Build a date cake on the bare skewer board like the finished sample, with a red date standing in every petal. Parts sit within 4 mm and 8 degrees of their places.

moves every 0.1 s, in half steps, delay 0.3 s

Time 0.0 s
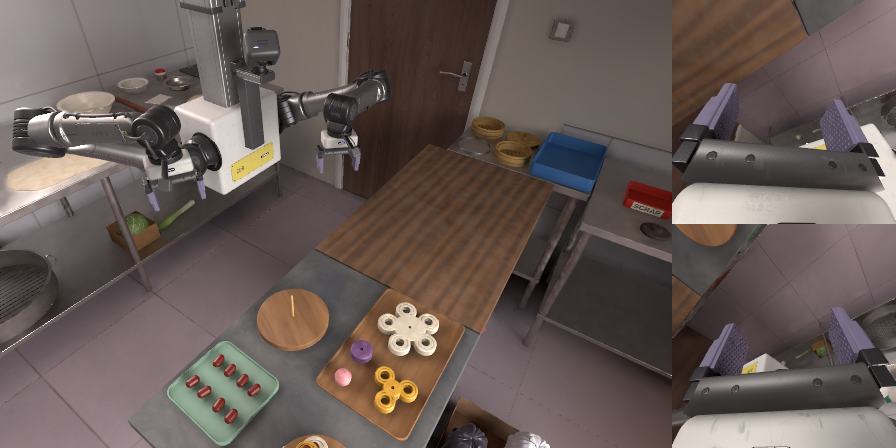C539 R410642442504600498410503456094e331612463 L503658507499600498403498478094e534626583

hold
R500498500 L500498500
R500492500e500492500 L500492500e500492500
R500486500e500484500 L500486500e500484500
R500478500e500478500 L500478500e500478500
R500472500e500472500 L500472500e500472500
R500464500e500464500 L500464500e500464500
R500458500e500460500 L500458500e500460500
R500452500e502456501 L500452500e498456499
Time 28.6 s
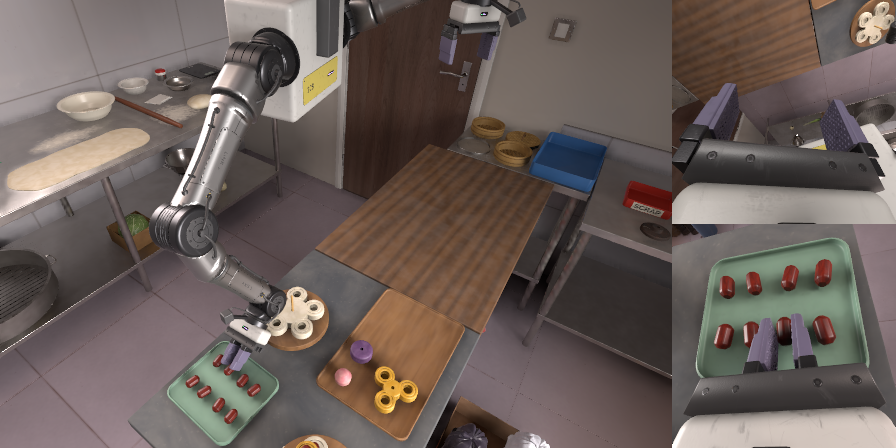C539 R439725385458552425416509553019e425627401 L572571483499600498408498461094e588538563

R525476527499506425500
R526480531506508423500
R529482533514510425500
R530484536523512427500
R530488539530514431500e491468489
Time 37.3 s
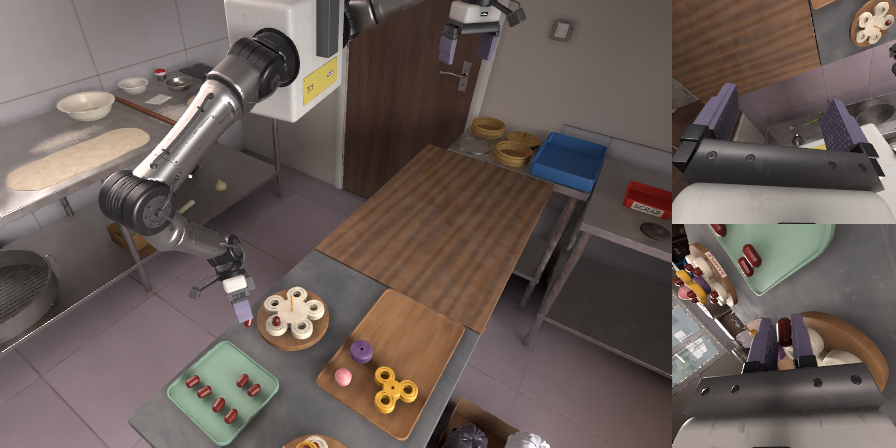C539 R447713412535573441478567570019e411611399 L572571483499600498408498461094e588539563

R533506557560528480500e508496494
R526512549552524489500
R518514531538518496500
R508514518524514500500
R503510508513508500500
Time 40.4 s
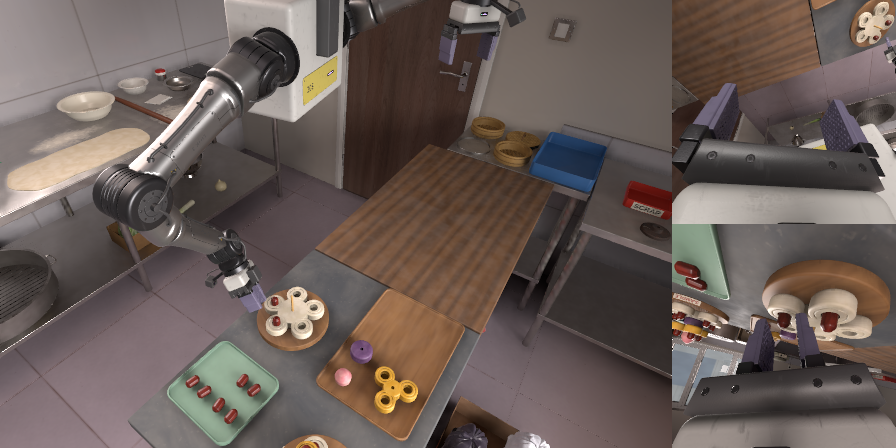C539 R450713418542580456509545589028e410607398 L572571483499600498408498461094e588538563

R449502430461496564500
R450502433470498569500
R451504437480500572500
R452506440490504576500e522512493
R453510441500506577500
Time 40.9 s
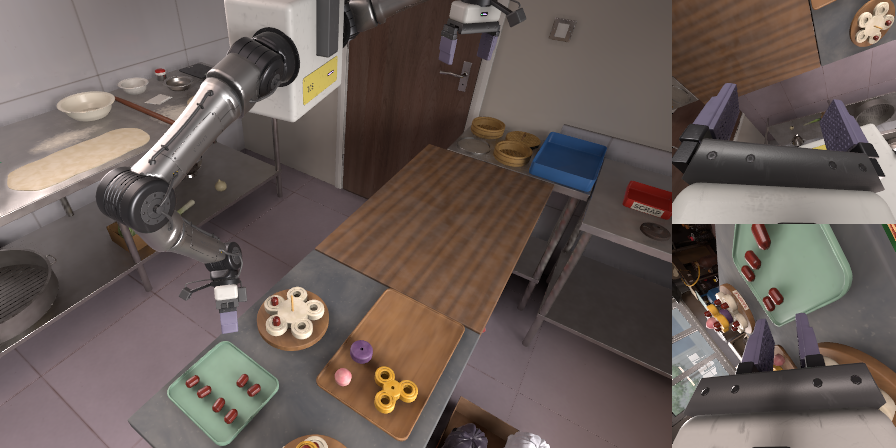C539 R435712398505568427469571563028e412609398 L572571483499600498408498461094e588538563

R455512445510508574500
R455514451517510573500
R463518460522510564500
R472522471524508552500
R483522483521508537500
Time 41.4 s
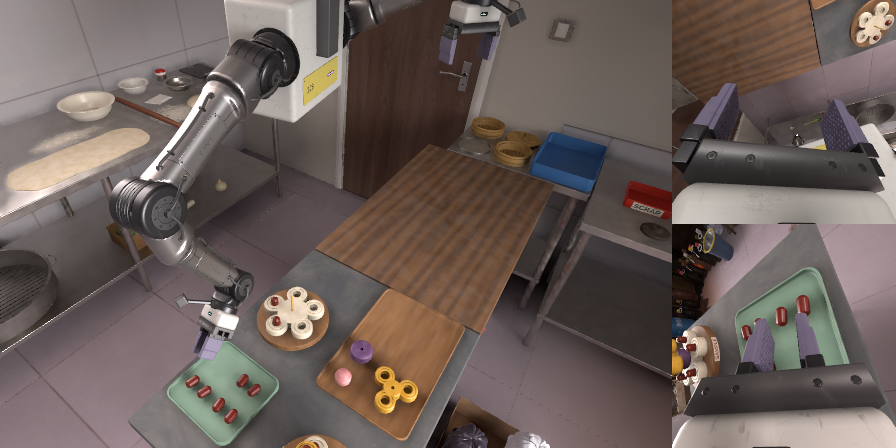C539 R422715382457556429433532566028e417613397 L572571483499600498408498461094e588538563

R491518492514506523500
R497510497508502509500
hold
R500498500500500500500
hold
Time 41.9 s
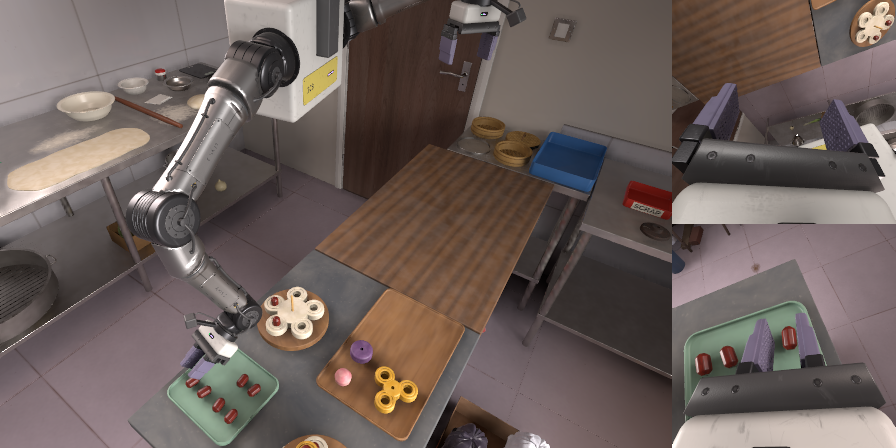C539 R418720378437550441432500573028e421619398 L572571483499600498408498461094e588538563

R500502500500500500497
R500510500
R500520500
R502530501
R500532500
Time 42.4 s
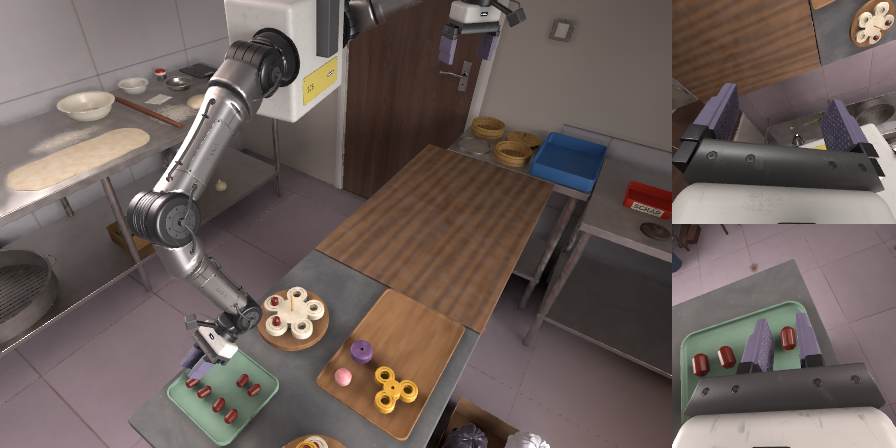C539 R418720378437550441432500573028e421619398 L572571483499600498408498461094e588538563

R500526500
R500516500500500500497
R502510501
R501504498500500500497
hold
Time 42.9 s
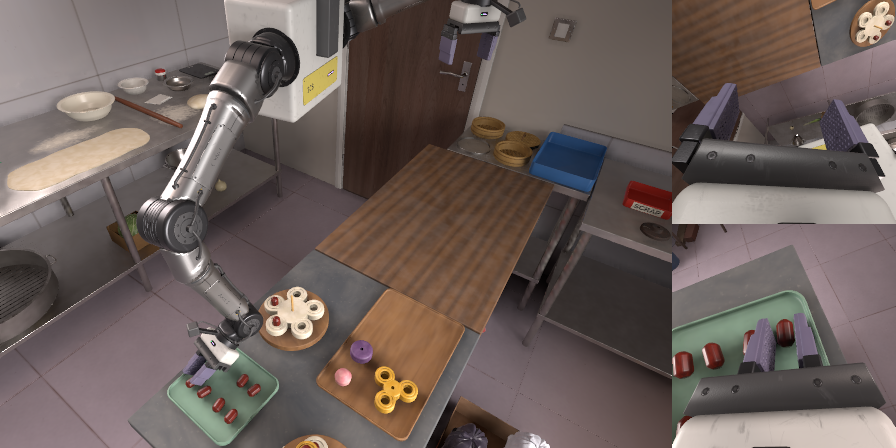C539 R418727378437550441432500573022e423626401 L572571483499600498408498461094e588538563

R500500500500500500497
hold
R499500502500500500497
hold
hold
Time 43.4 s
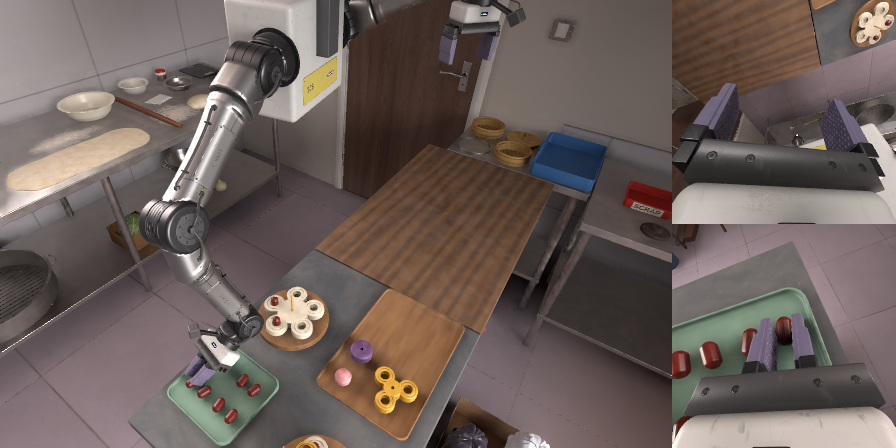C539 R418728378437550441432500573019e423627402 L572571483499600498408498461094e588538563

R501484498497500495497
R503464500491502487500
R509442502482504472500
R519426511474508457500
R534418522470512445500
R549416532471514438500
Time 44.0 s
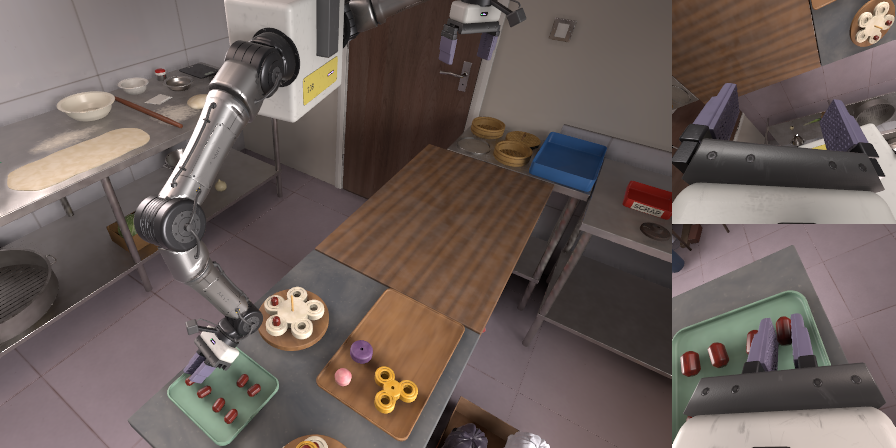C539 R418722378440551439433509574019e420619398 L572571483499600498408498461094e588538563

R563422544474516432500
R572430554478518431500
R581442562485522432500
R589452566488524431500
R592464568494526431500
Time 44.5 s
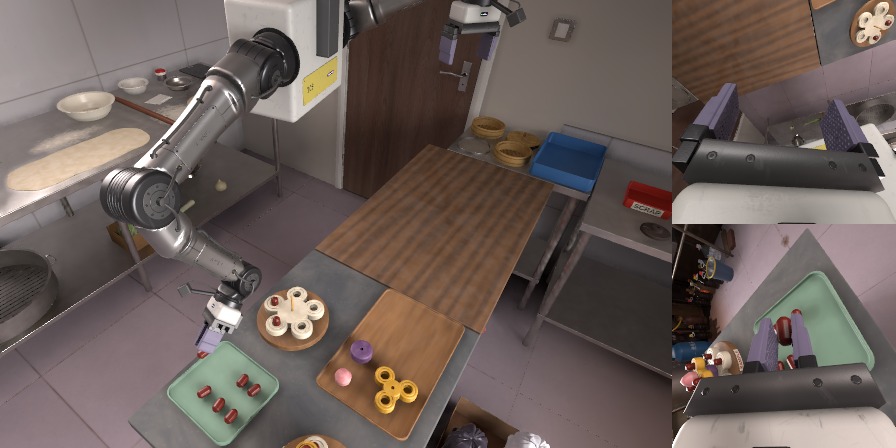C539 R429703385461561431457554572019e416603393 L572571483499600498408498461094e588539563

R595474574499528431500
R598486576505530433500
R601498579509532434500e509564521
R598514579514534438500
R596530578518536442500
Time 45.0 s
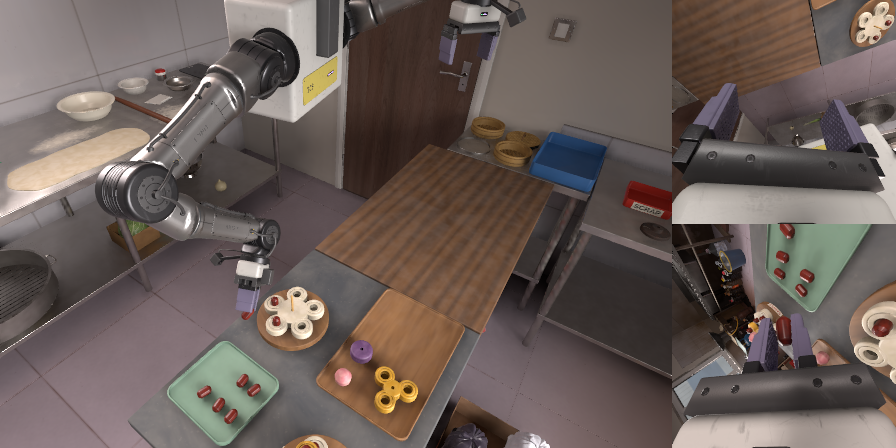C539 R455690405490572432522568569019e416605394 L572571483499600498408498461094e588538563

R589554571523538443500
R578572562526538448500
R553582546527534457500
R532584530524530466500e501548538
R514568515518524476500
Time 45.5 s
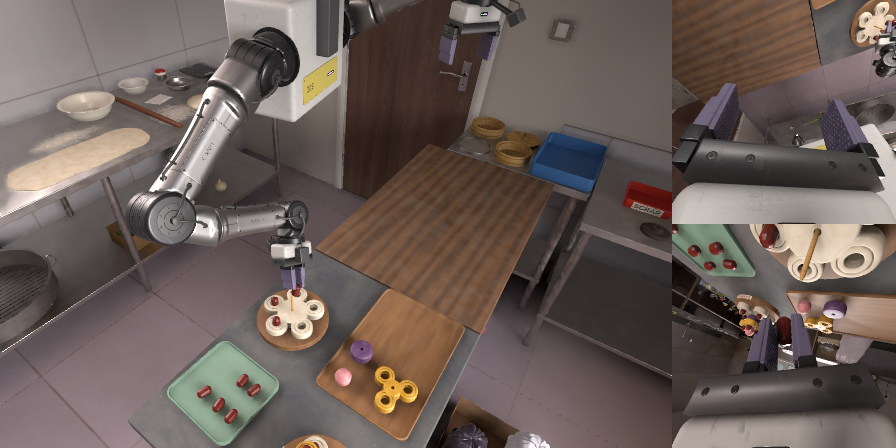C539 R479696424510581442571535562019e418624402 L572571483499600498408498461094e588538563

R506544505513516485500
R500522500
hold
R500500500500500500500
hold
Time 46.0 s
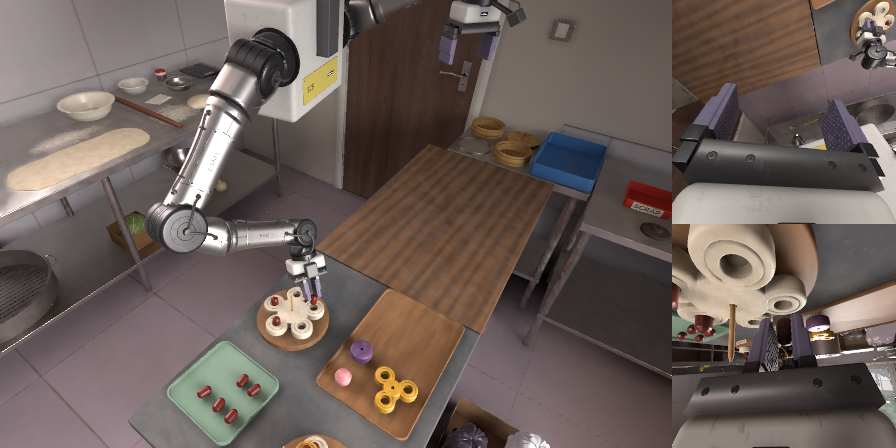C539 R488715431521586454590500543019e419636412 L572571483499600498408498461094e588538563

R500502500
R498510499
R500518500
R500518500
R500516500500500500509
hold
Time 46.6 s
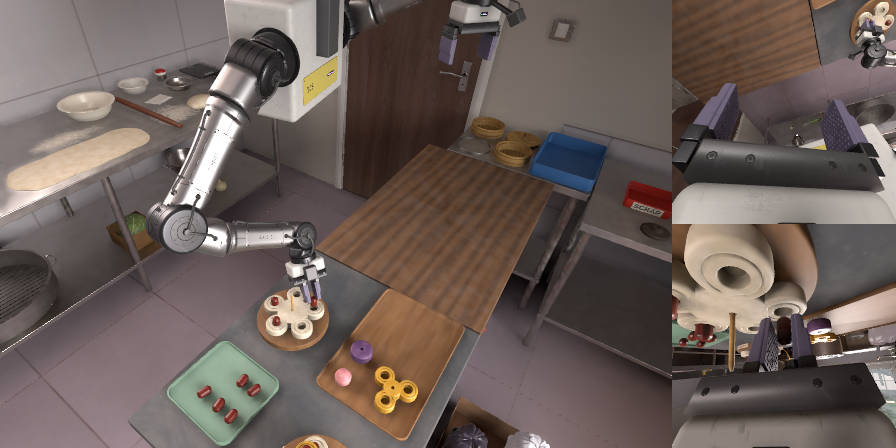C539 R488717431521586454590500543019e419637413 L572571483499600498408498461094e588538563

hold
hold
hold
hold
hold
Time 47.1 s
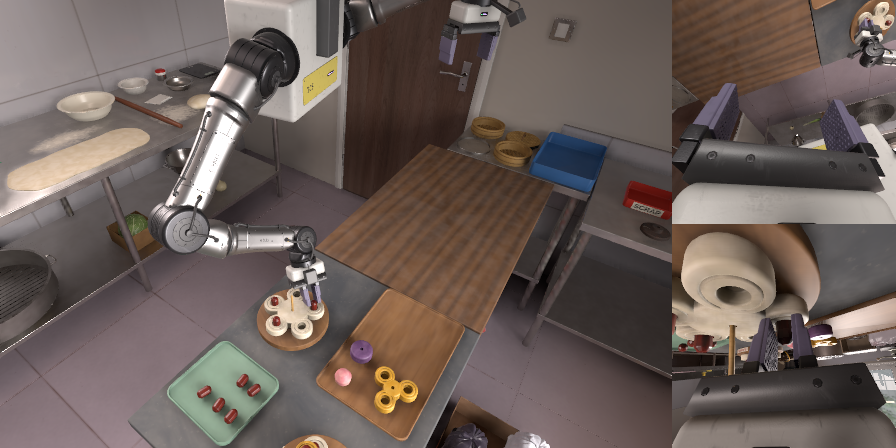C539 R488720431521586454590500543024e419638414 L572571483499600498408498461094e588538563

hold
hold
R500484500499496502500
R498462499495492506500
R495442493487478518500
